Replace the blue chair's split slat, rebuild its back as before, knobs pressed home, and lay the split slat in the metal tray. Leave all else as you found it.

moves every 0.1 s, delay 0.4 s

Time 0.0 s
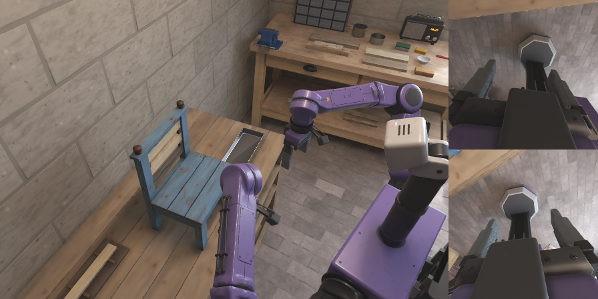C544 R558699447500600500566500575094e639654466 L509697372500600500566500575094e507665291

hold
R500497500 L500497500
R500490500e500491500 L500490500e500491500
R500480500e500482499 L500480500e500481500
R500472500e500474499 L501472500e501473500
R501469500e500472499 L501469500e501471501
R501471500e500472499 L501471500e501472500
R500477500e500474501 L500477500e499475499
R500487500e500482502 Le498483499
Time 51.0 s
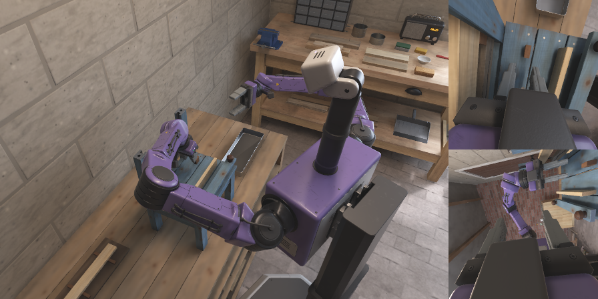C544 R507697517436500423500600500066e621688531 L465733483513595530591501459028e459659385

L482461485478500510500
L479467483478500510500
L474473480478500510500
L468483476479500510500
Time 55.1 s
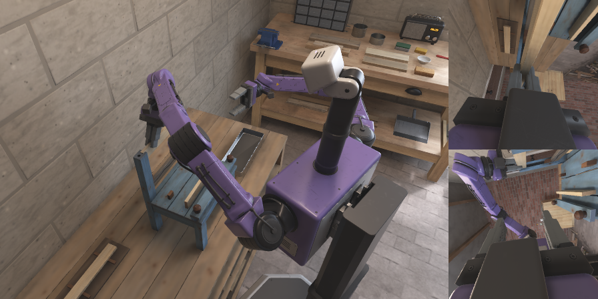C544 R507697517436500423500600500066e621689531 L437696460479587455591500458011e478646407

L528520486
L529537486e493493478
L527551487e488500482
L525559488e485506487
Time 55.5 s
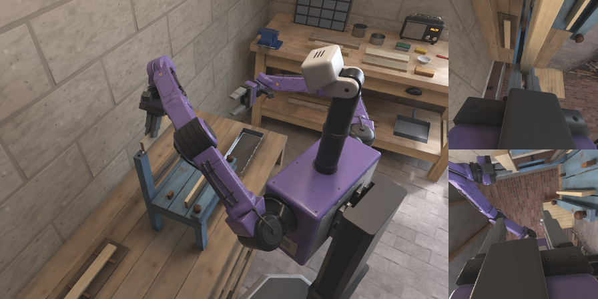C544 R507697517436500423500600500066e621688531 L440686459479587455591500458011e482642407

L523562489e484509492
L523563489e484512496
L523562489e485514500
L522562489e486515503
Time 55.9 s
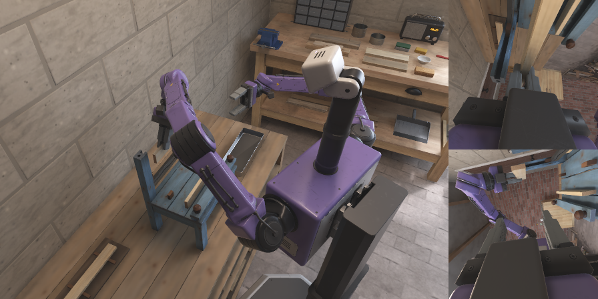C544 R507697517436500423500600500066e621688531 L450701454478586455591500458011e480639398

L522562489e487517506
L519558491e488518509
L515551493e490518509
L510539495
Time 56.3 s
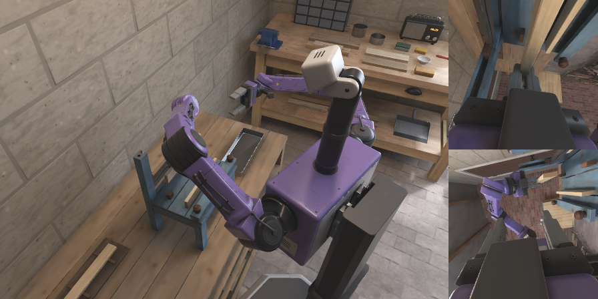C544 R507697517436500423500600500066e621688531 L456719451479586454591500458011e476642398

L505527497
L502515499
L500507500
hold
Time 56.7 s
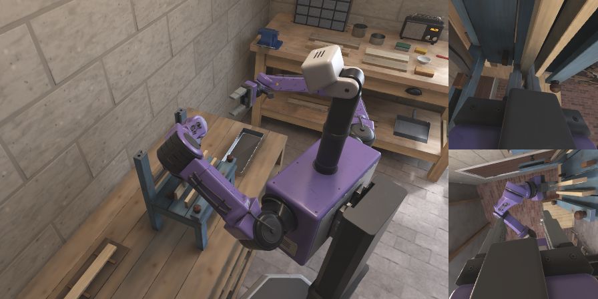C544 R507697517436500423500600500066e621688531 L462738448479586454591500458011e472648400

hold
hold
L500500500499500500517
hold
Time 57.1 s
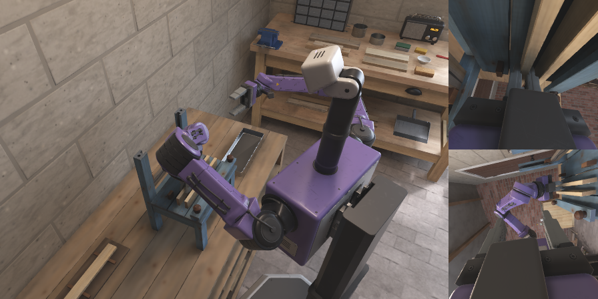C544 R507697517436500423500600500066e621688531 L463743448479587455591500458011e471651402

hold
hold
L500495499
L500485499
L496477502
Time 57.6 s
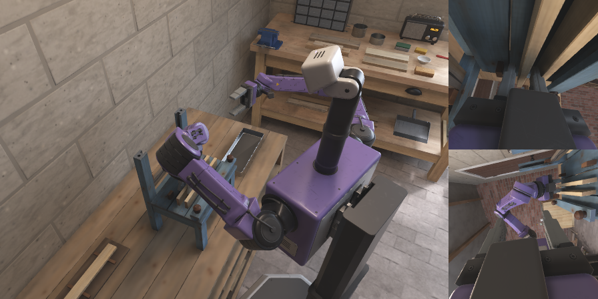C544 R507697517436500423500600500066e621689531 L463743448479587455591500458028e471651402

L488473506
L476472512499500501500e502498500
L461472518498500501500e500504507
L451471523497500502500e500510514
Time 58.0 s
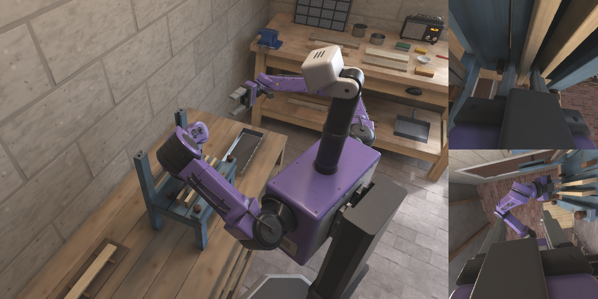C544 R507697517436500423500600500066e621689531 L463741448479587454591500458028e471650402

L446470524497500502500
L450472522497500502500
L460477518
L473485512
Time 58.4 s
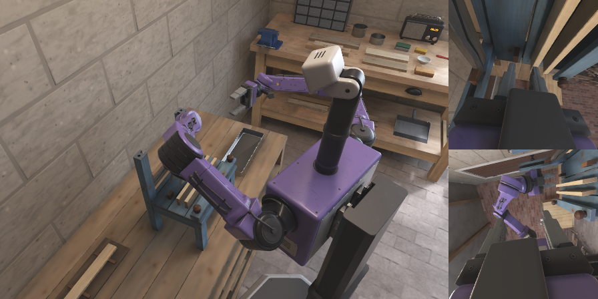C544 R507697516436500423500600500066e621689531 L455732452479586454591500458028e472648401

L486492506
hold
hold
hold
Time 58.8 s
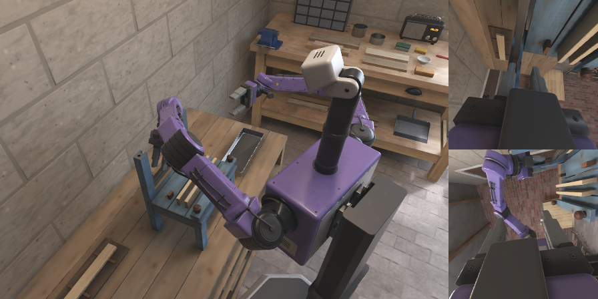C544 R507697517436500423500600500066e621688531 L438722460478584451591500458028e473653409

hold
L498506497
L496512494499500500500
L494519490
L494521488
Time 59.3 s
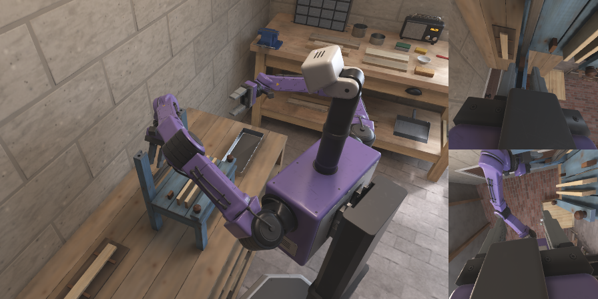C544 R507697517436500423500600500066e621688531 L437722460477584451591500458028e473654409

L494520488e490506491
L496517489e490506491
L497511493
hold
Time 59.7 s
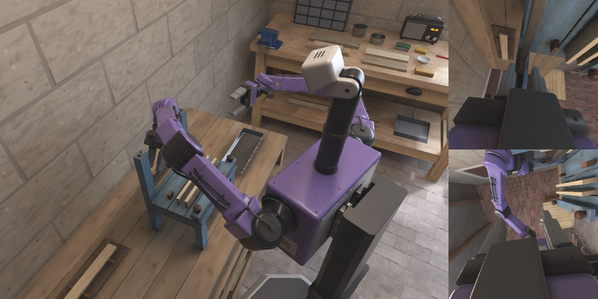C544 R507697517436500423500600500066e621688531 L435726458477584450591500458028e472655409

hold
hold
L500500500500500500472
hold
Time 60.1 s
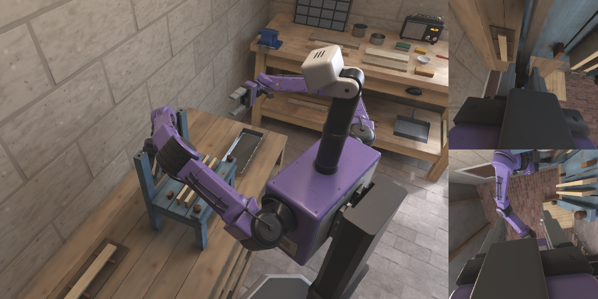C544 R507697517436500423500600500066e621688531 L434731455477584450591500458028e469657406

hold
hold
L501500501
L503498506
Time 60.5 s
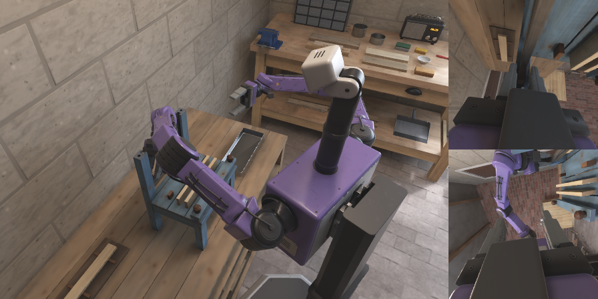C544 R507697517436500423500600500066e621688531 L434731455477584450591500458011e469657406

L507497511
L512494514
L519491513
L531486510
L541482507
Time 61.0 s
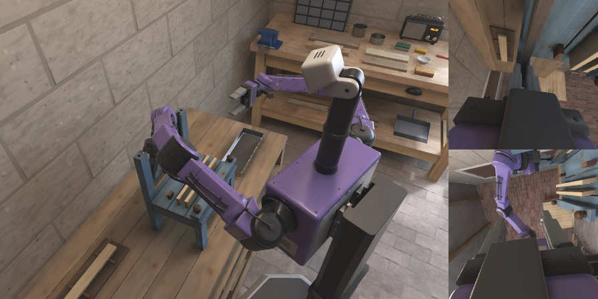C544 R507697517436500423500600500066e621688531 L435731456477584450591500458011e470657408

L545483505
L543490503500500500500e514484501
L534504502e508494503
L525520502e502503505
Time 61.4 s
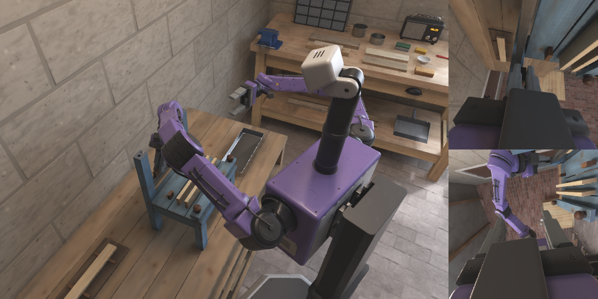C544 R507697517436500423500600500066e621688531 L443727460477584450591500458011e474654410

L514538501e496514509
L506550500500500500500e492522512
L502551500e491524512
L500544500e493522510
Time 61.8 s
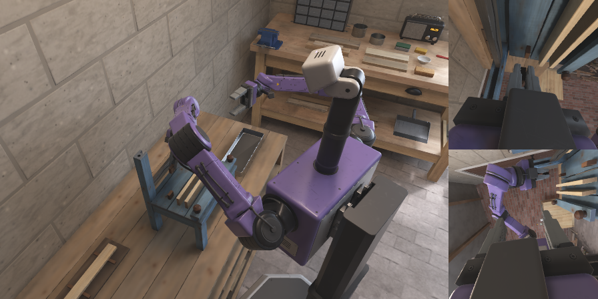C544 R507697517436500423500600500066e621688531 L455725461476583450591500458011e477650410

L500531500e495516507
L501520500
L501510500
hold
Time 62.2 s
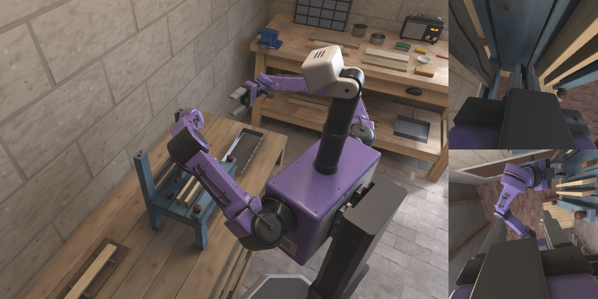C544 R507697517436500423500600500066e621688531 L457741461477583450591500458011e476656414

hold
hold
L500501500500500500517
hold
